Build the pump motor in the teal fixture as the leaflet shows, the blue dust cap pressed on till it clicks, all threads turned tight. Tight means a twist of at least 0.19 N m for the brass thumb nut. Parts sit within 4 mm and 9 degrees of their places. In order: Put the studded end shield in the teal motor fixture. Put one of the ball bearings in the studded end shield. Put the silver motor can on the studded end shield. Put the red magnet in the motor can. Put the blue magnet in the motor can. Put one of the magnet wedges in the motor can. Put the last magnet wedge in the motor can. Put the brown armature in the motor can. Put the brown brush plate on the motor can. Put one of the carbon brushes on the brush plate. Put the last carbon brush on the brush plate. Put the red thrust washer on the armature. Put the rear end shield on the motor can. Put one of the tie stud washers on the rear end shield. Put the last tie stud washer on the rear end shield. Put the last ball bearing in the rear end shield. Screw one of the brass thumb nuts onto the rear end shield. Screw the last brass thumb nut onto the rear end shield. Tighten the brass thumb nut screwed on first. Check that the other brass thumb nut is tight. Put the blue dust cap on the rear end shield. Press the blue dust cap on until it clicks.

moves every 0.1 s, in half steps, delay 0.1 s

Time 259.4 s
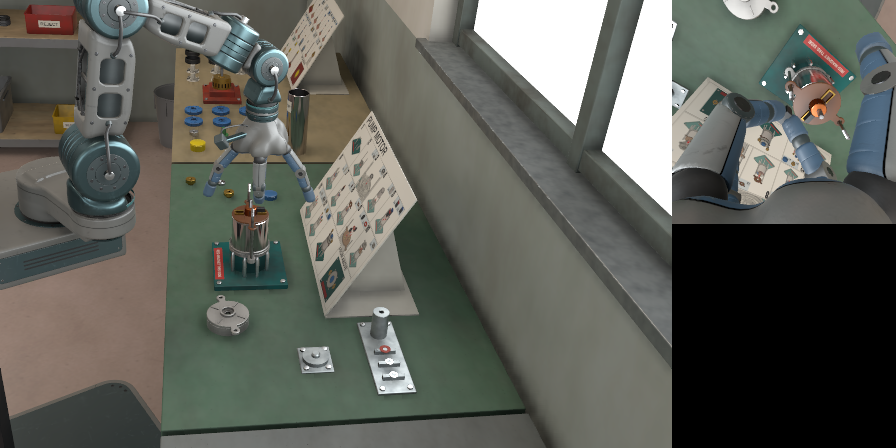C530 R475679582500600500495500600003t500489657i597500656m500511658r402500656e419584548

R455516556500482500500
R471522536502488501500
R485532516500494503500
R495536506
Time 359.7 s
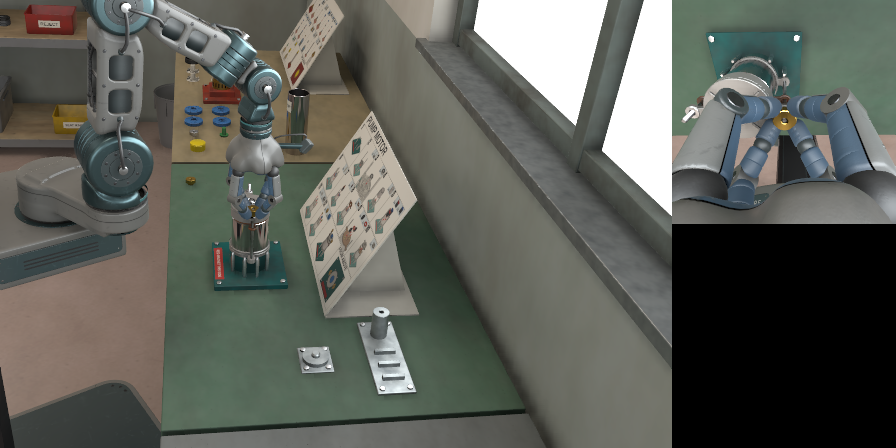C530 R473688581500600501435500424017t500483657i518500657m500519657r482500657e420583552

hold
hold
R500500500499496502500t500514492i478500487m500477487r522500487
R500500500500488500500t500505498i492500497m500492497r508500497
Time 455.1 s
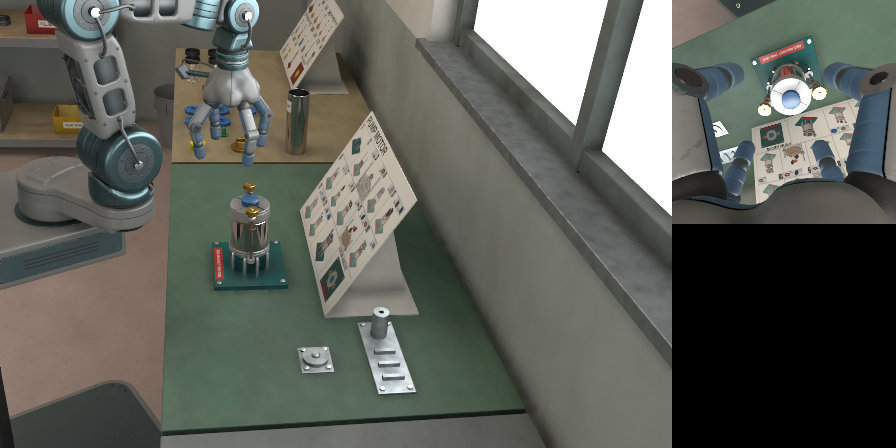C530 R461660592500600500582500557109t500435658i564500658m500564658r436500657e408584544

hold
hold
hold
hold
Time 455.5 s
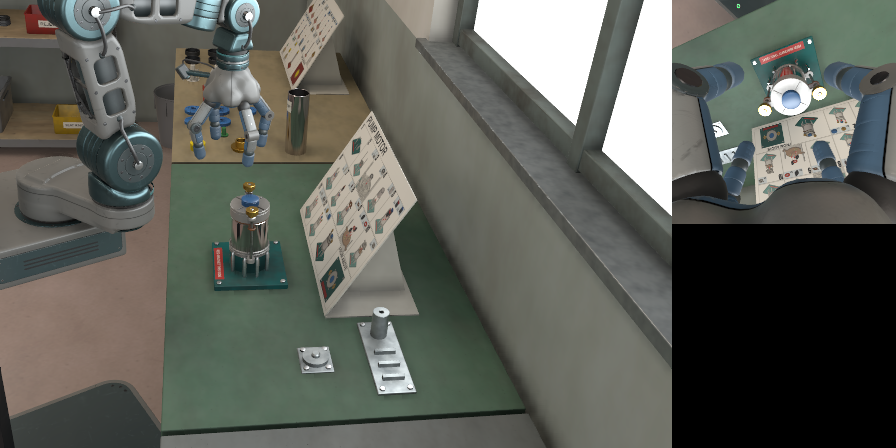C530 R461660592500600500582500557110t500435658i565500658m500564657r435500657e408584544

hold
hold
hold
hold
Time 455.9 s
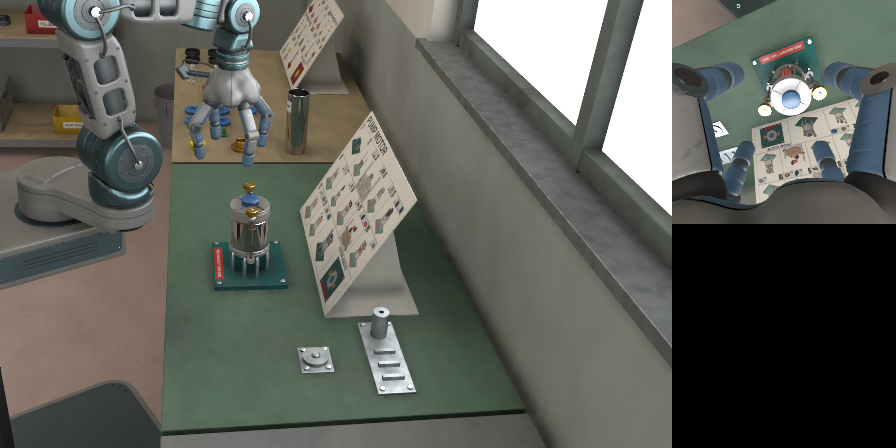C530 R461660592500600500582500557110t500435658i565500658m500564657r435500657e408584544

done
